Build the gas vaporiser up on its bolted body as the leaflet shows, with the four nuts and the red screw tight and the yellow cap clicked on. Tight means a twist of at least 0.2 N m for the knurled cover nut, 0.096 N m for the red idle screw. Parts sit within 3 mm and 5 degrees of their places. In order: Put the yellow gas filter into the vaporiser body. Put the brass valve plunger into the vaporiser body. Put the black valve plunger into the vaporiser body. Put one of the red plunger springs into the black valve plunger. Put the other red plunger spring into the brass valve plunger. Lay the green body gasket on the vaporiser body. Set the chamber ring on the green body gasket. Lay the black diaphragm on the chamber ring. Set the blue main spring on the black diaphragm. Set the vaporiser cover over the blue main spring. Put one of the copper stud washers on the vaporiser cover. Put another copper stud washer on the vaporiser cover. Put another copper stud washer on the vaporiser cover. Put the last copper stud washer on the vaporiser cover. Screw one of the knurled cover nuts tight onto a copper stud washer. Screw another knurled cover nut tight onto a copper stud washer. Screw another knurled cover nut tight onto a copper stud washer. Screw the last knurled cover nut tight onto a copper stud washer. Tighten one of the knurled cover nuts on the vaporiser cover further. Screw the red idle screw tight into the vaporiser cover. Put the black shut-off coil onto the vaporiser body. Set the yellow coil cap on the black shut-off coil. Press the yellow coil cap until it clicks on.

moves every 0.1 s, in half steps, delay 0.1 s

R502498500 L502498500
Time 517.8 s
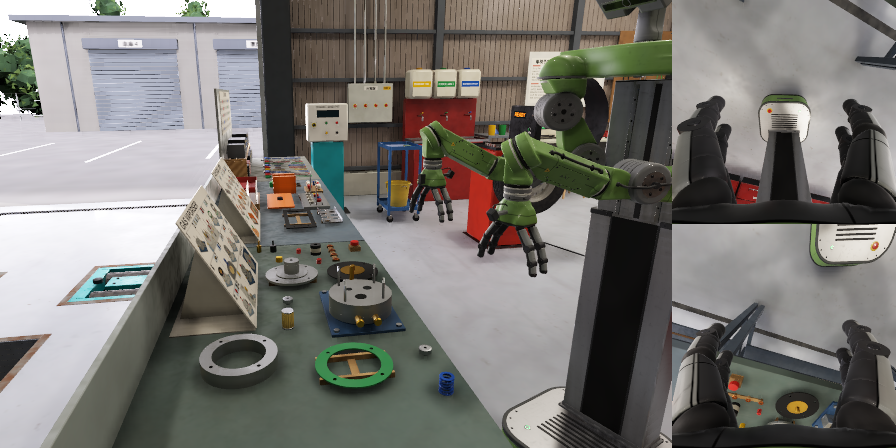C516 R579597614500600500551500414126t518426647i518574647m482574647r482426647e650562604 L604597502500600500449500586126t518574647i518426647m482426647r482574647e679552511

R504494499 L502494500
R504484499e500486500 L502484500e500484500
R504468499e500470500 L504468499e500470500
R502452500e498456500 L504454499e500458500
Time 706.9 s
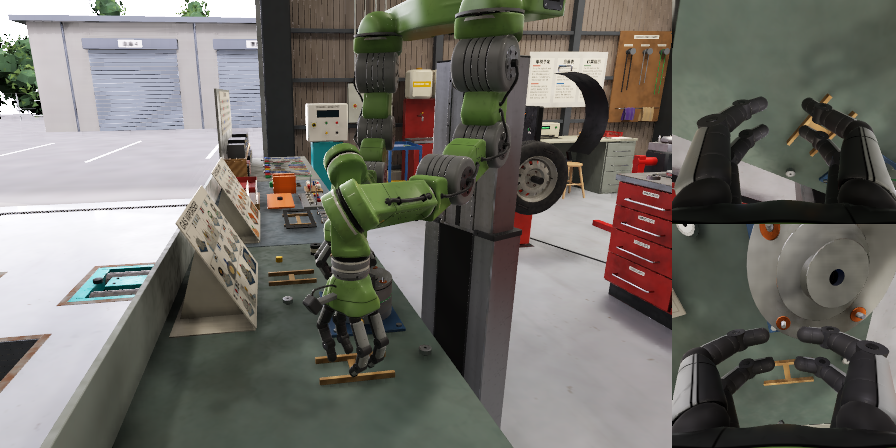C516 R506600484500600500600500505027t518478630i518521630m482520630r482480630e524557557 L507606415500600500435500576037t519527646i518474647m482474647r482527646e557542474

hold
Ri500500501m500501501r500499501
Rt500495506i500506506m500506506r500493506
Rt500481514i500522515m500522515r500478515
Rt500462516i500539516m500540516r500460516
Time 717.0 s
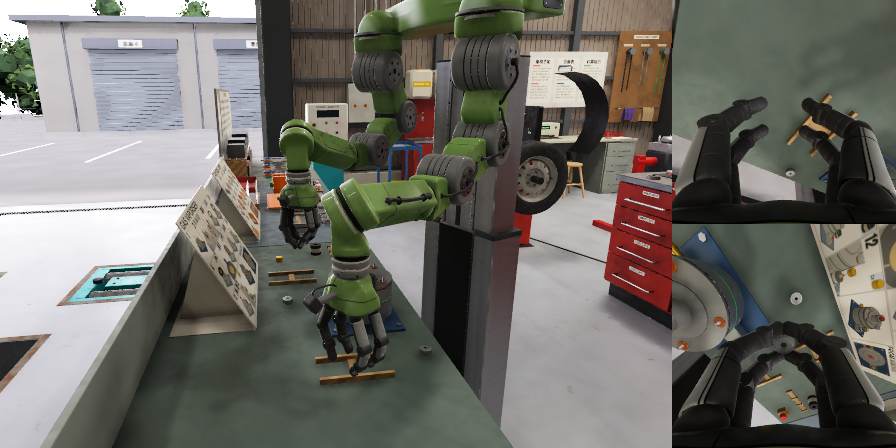C516 R481590519500600500404500529000t519494646i518505647m482506646r482494647e525540581 L507606415500600500435500576037t519527646i518474647m482474647r482527646e557543474

R575506414498462498500
R574506412498462498500
R572508412498464498500
R573508414498466500500
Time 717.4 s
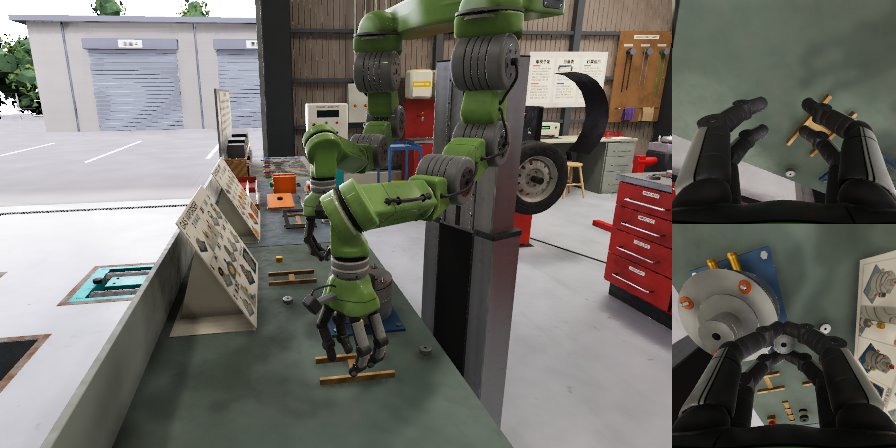C516 R496592501500600501400500503000t519494646i518505647m482506646r482494647e525540573 L507606415500600500435500576037t519527646i518474647m482474647r482527646e557543474

R558514431498472500500
R537526458498482498500
R517528482498490498500
R505516497
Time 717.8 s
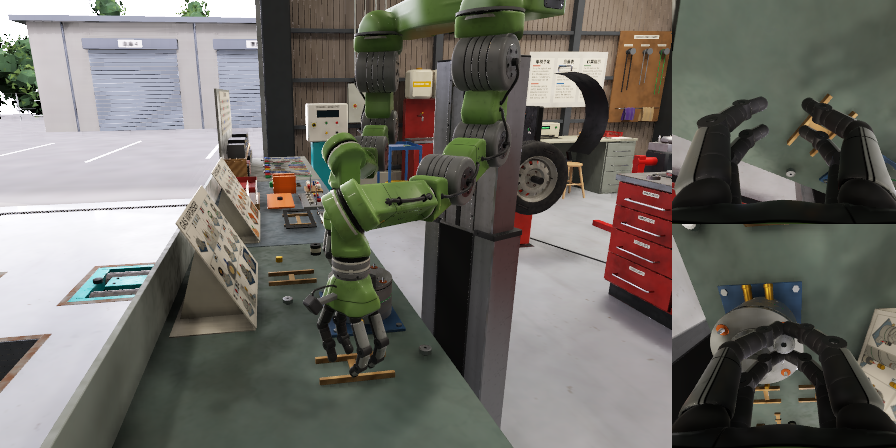C516 R506596489500600501401500486000t519494646i518505647m482506646r482494647e525541563 L507606415500600500435500576037t519527646i518474647m482474647r482527646e557543474

hold
hold
hold
hold
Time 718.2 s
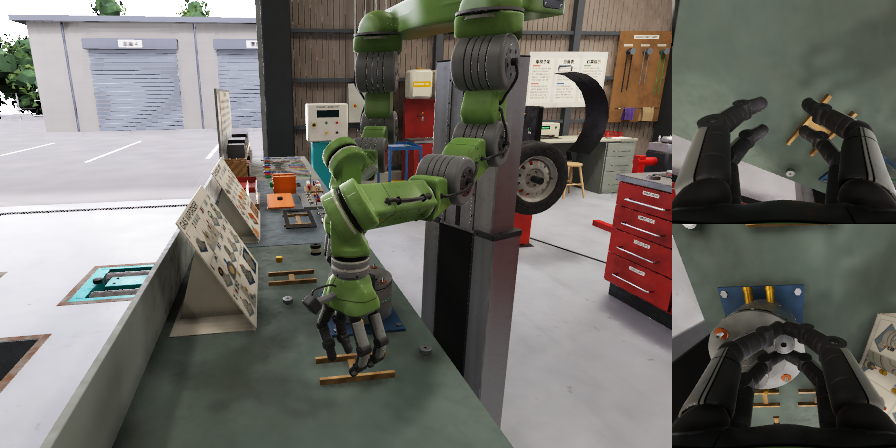C516 R506597488500600500401500485000t519494646i518505647m482506646r482494647e525542563 L507606415500600500435500576037t519527646i518474647m482474647r482527646e557543474

hold
hold
R499500504
hold
hold
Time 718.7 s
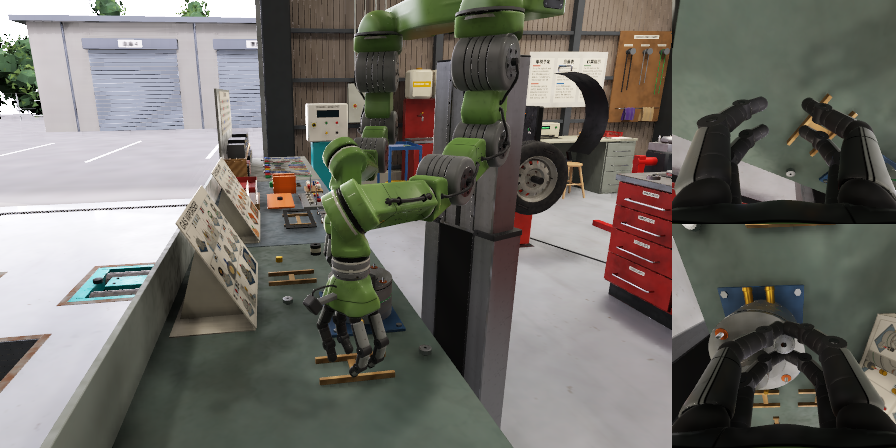C516 R506597488500600500401500485000t519494646i518505647m482506646r482494647e525542563 L507606415500600500435500576037t519527646i518474647m482474647r482527646e557543474

hold
R502502500
R502504498
R502506500
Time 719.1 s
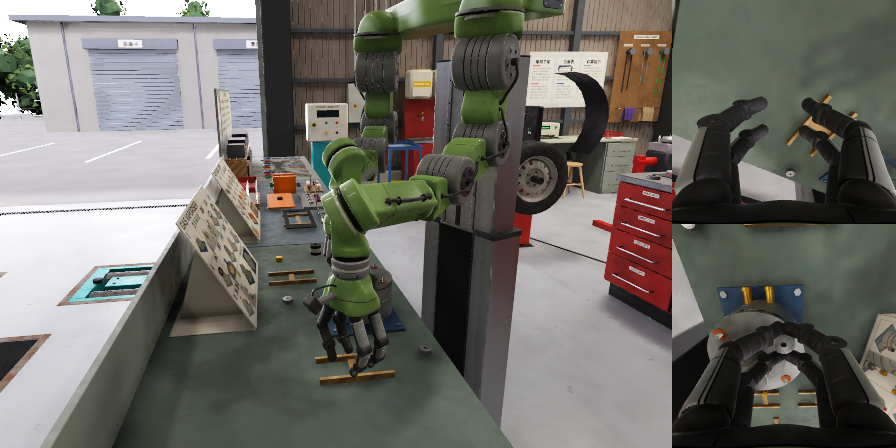C516 R506598488500600500401500485000t519494646i518505647m482506646r482494647e525542563 L507606415500600500435500576037t519527646i518474647m482474647r482527646e557543474

R500506502
R501508504
R501510504
R500508502
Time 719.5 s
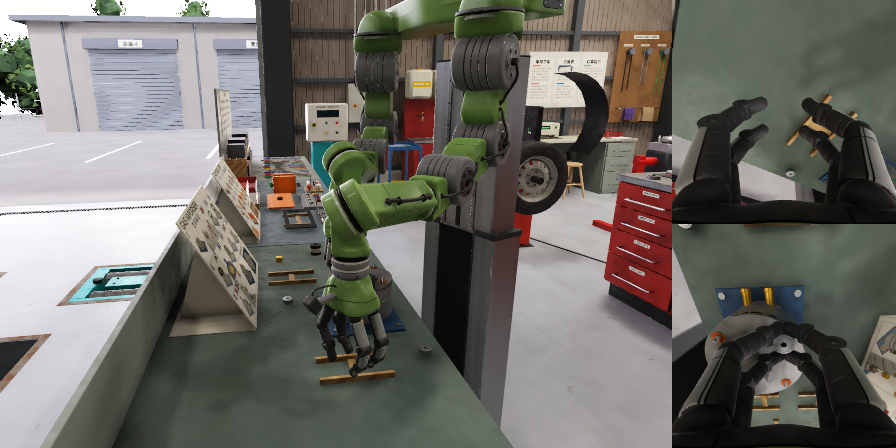C516 R506600488500600500401500485000t519494646i518505647m482506646r482494647e525543563 L507606415500600500435500576037t519527646i518474647m482474647r482527646e557543474

R500504502
hold
hold
R502500502500548500500t500505498i500492497m500491497r500508497
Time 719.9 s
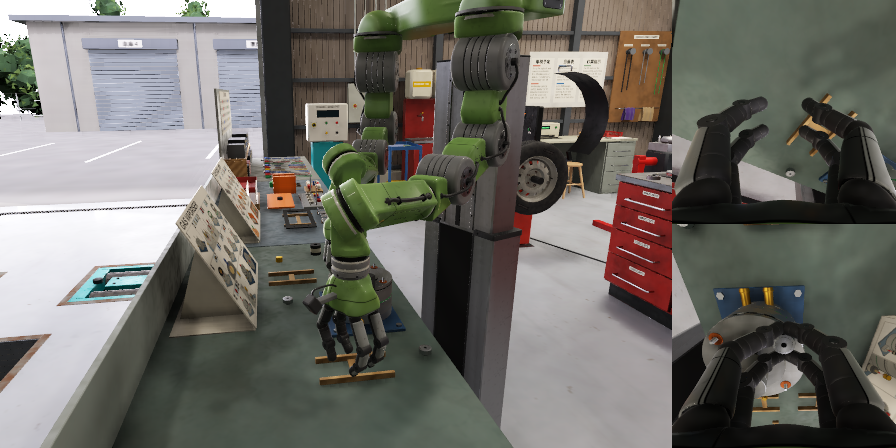C516 R506600488500600500401500485000t519494646i518505647m482506646r482495647e525543563 L507606415500600500435500576037t519527646i518474647m482474647r482527646e557543474

R502498502500596500500
R502498502500620500500t500506498i500491496m500490496r500509496
R500498502500620500500t500507497i500489495m500488495r500510495
R500498502498620500500r500511495
